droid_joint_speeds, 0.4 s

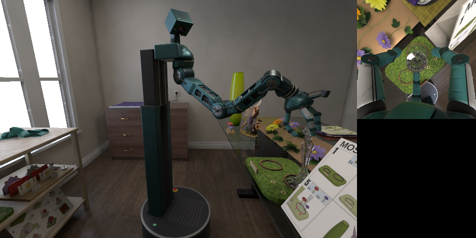R joints 29 53 78 34 -84 123, 672 -264 247, 37 -21 -90, -82 -54 -21, 74, tips 0 -45 152, 39 23 153, -39 22 153. Torso joints 597. Base. Camera 415 -1021 458, -34 91 -24, 94 34 -2

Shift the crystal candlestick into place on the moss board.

[0.00, 0.00, 0.00, 0.00, 0.00, 0.00, 0.59, 0.000, 0.018, 0.000, -0.017, -0.010, 0.000, 0.018, -0.010, 0.000, 0.000, 0.000, 0.000, 0.000]
